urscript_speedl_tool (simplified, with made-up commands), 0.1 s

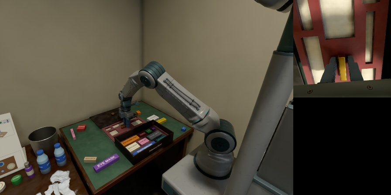R -130 611 883, 0 100 0, 65 0 -76, 23. Base. Camera 638, 1 41 91, 100 -2 0

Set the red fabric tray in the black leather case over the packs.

speedl(in_tool([-0.002, 0.001, 0.006, 0.00, 0.00, 0.00]), a=5)
rq_move(255)
set_base([0.000, 0.000, 0.00])
